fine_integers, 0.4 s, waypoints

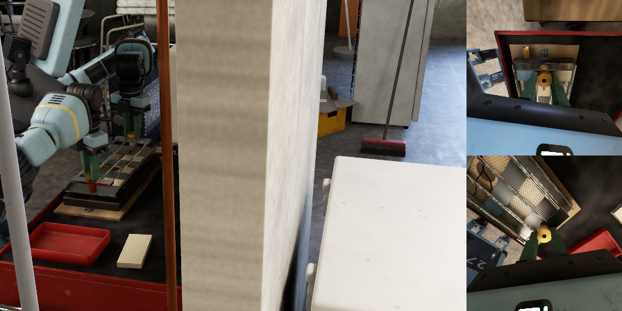R 379 -132 105, 0 0 -100, 85 -53 0, 26. L 376 165 105, 0 -1 -100, 98 -21 0, 28. Base. Camera 1052 -1462 798, -20 89 -40, 98 22 1
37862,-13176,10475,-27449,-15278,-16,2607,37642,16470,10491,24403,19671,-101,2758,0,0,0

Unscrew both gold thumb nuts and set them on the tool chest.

37876,-13174,10484,-17258,-26252,6,1515,37664,16327,10480,12690,28777,-210,1471,3,-2,-1
